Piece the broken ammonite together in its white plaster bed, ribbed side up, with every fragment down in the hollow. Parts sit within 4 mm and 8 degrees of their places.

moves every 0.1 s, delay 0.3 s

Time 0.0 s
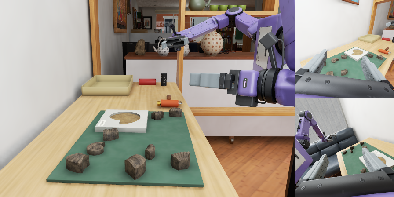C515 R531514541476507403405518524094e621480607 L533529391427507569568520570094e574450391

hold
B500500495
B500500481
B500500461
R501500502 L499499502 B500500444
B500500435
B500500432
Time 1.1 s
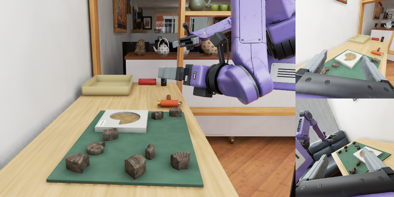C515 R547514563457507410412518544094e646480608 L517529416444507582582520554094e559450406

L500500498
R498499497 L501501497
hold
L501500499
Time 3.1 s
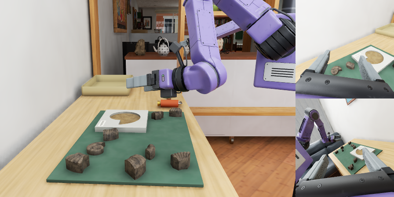C515 R555514571449507414416518552094e661480607 L491540428415523547552528581079e542459449

L478515496499470489500e527472493
L479516497501470488500e523474486
L481517499502470487500e517480484
L483518500504470487500e510486486
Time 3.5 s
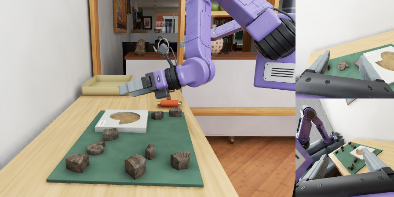C515 R555514571449507414416518551094e661480607 L483545427407533518529530591079e548457460

L484519502505471488500e504493490
L485520503507470488500e497500495
L485521504508470489500e493505500
L486522505510470490500e489510504
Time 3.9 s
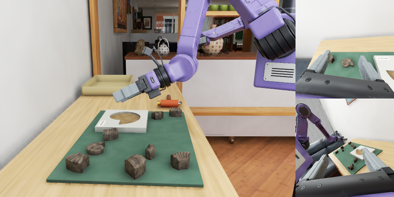C515 R555514570449507414416518551094e661480607 L477550427411544490502526597079e554450455

L487524505511470492500e486514506
L487525506513470493500
L487526507513470495500
L486528508514471497500
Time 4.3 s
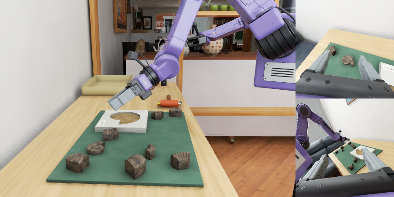C515 R555514570449507414416518551094e661480607 L472557428423555467474520594079e552451455

L485529507514471498500
L485531503513473499500
L486530498512476500500
L490523496508483500500
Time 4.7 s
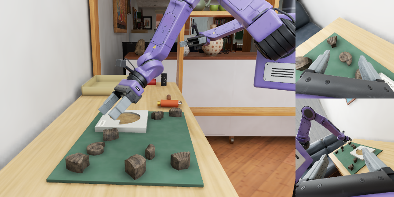C515 R555514571449507414416518552094e661480607 L468565430439564454446510584079e547457458

hold
hold
hold
hold
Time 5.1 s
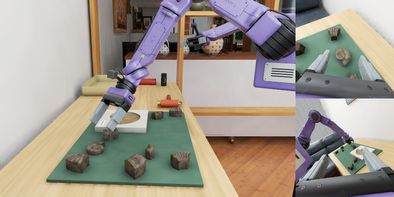C515 R555514570449507414416518552094e661480607 L463573430452570448427501569079e539465454

hold
L496512495
L492523491
L489533487
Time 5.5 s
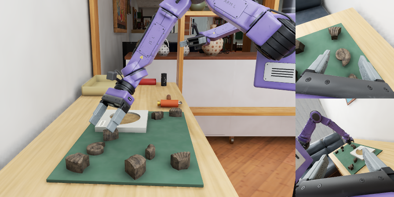C515 R555514571449507414416518551094e661480607 L463574430452571448426501568079e538466453

L488535486e484530502
L490531487
L492525489
L495516494
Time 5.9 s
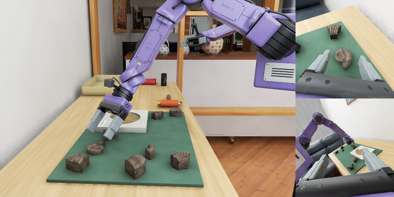C515 R555514571449507414416518551094e661480607 L461580427453571447426501567079e535471453

hold
L499503499
hold
hold
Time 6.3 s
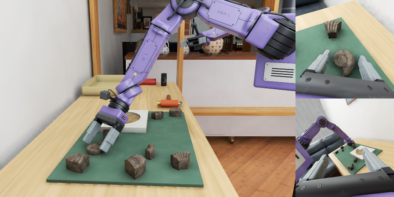C515 R555514571449507414416518551094e661480607 L458588424453571447426501567079e531479453

L500500500500500500460
L500500500500500500460
L500500500500500500460
L500500500500500500490
L500500500500500500490
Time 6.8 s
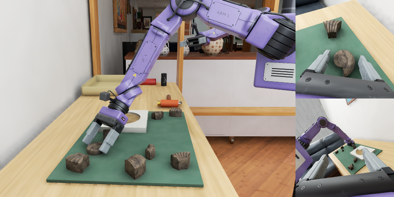C515 R555514570449507414416518551094e661480607 L458589424452571448426500568078e530479453

L500500500500500500490
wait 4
L500489500
L500476500500501500500
L499459500500505500500
L499448502500511500500
L498444508500522501500
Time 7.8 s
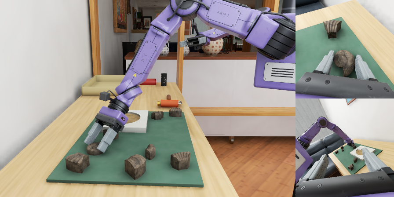C515 R555514570449507414416518551094e661480607 L458588424452571448426501568058e531479453

L499447517500533501500
L502460528499541500500
L505474538499545499500
L507488545500547499500
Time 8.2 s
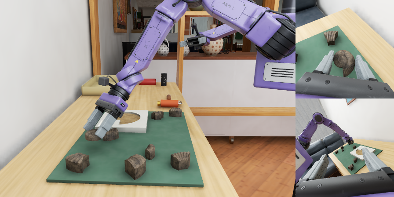C515 R555514570449507414416518551094e661480607 L458575424447571453433500575058e536468450

L507495550500549499500
L507498552501551500500
L508498552501552501500
L509498551501552501500
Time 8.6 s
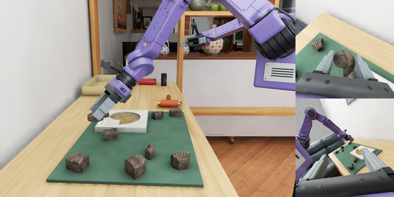C515 R555514571449507414416518551094e661480607 L458564434432571480472501596058e543456441

L510499550501552501500
L511499548501552501500
L513500547500552501500
L514499546500552501500
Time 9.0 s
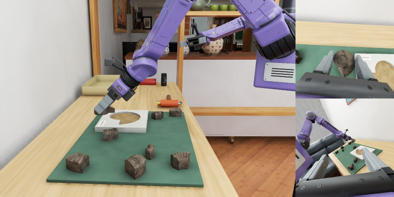C515 R555514570449507414416518551094e661480607 L461564450432571518526500597058e543458416

L515499545500551501500e488552469
L515499544500551500500
L515499543501550500500
L515499544501549500500
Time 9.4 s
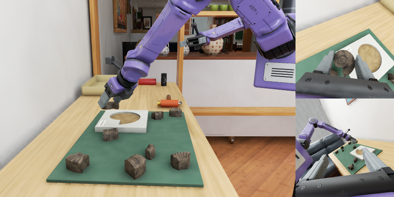C515 R555514570449507414416518551094e661480607 L465564466452571551573500568058e542470399

L516501546501548500500
L516510547501543500500
L516522545501536500500
L512535534501524500500
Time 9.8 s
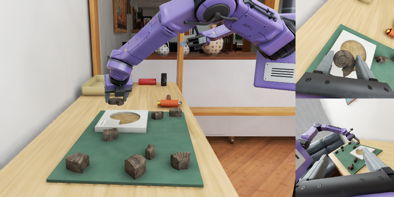C515 R555514570449507414416518552094e661480607 L470564480485572568598500521058e536484397

L508543521
L503542509501505500500
L501537502
L500524500
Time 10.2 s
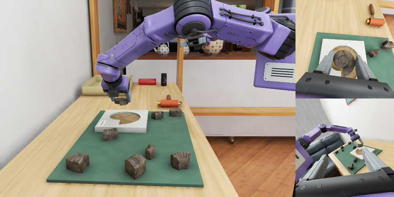C515 R555514571449507414416518552094e661480607 L475569493515571568598500479058e527492411

L501514500
hold
hold
hold
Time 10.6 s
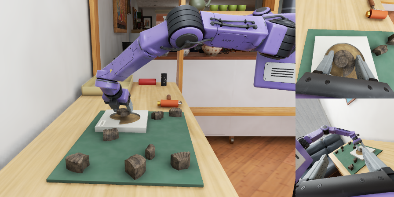C515 R555514570449507414416518551094e661480607 L475581496518571568597500474058e524499417

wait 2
L500501500
L500502500501501500500
L500504500
L500505500
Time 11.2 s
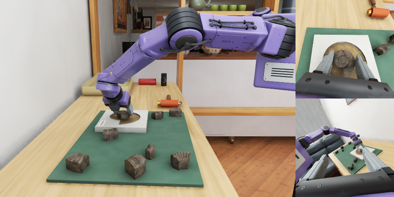C515 R555514570449507414416518551094e661480607 L476582496518571568597500475058e524499417

L500506500
L500506500
L500505500
L500504500
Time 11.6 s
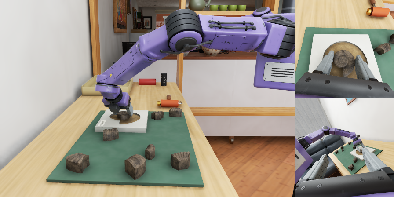C515 R555514570449507414416518551094e661480607 L476584496518570569596500474058e524501417

hold
L500501500
hold
hold
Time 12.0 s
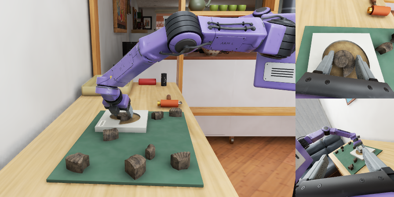C515 R555514570449507414416518551094e661480607 L475585496518570569596500474058e524502418

L500501500500500500510
L500501500500500500509
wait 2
L500493498
L499480494
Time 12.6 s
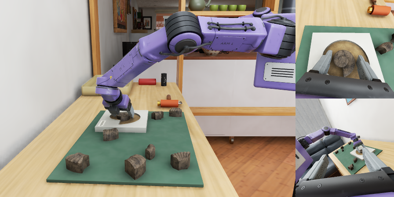C515 R555514570449507414416518551094e661480607 L475586496519570569596500474068e524502418

L501465487
L509453477e514473464
L522449467
L538453457
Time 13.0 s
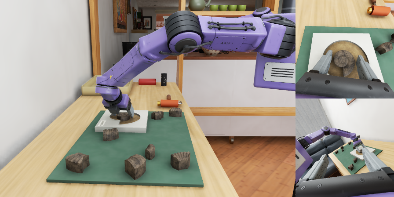C515 R555514571449507414416518551094e661480607 L475584496519570569596500474067e524501418

L549462452499500500527
L555471453
L554479458e548514433
L548484465e547534440
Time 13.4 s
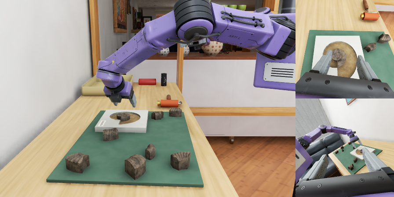C515 R555514571449507414416518551094e661480607 L480570487518571569597501474067e530492404

L538489475500502499500e539552453
L524494486e526543472
hold
hold
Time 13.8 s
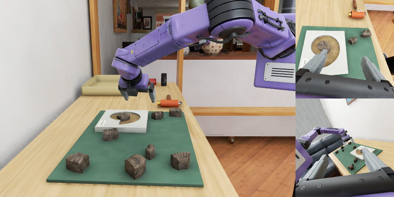C515 R555514570449507414416518551094e661480607 L496561472517571568597501475094e545493382

hold
hold
hold
hold
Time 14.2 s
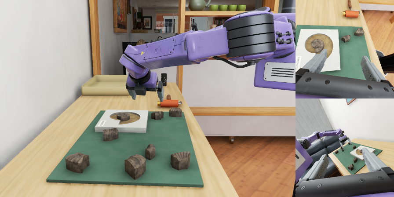C515 R555514570449507414416518551094e661480607 L501560469518571568596501473094e551504375

L500500500
L500499502501499500500
L499497504502498499500
L498494508503496498500
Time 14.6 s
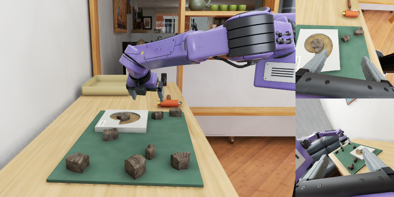C515 R555514570449507414416518551094e661480607 L502560469519571568596500473094e551504375

L496491513505493497500
L493487519507490497500
L490483524510486496500
L487479527512483494500
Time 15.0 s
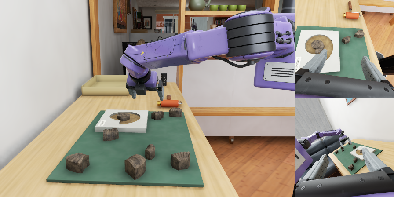C515 R555514570449507414416518551094e661480607 L501559470518569570597500476094e551504375

L484476530514480493500e496487505
L480473532514477491500
L476473532515474490500
L471473530515470489500e494484508
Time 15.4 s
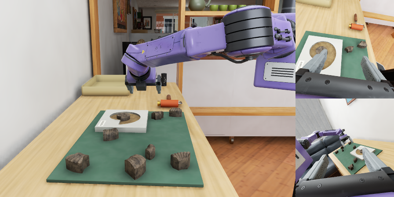C515 R555514570449507414416518551094e661480607 L498554477510561578599497490094e550501376

L467475527516467488500e493484509
L463478522515464486500e492482511
L460483515514461485500e492482512
L459491508512458483500
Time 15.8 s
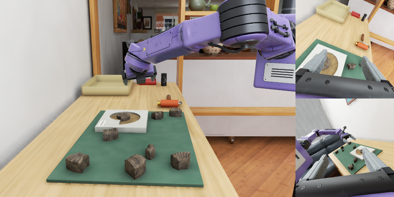C515 R555514571449507414416518551094e661480607 L491545487493548587598485516094e548496378

L459499500510456483500
L462508491508454482500e490481517
L466517481505452481500e490482518
L473526471502451480500
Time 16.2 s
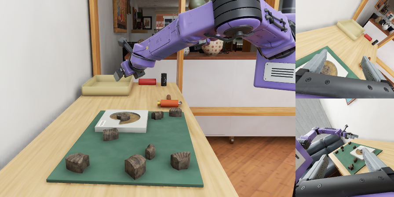C515 R555514570449507414416518551094e661480607 L479540492464539585580466550094e546490382

L482533461499450480500
L490537451496450482500e491486519
L499536442493450484500e492490516
L506534434491451485500e494495511
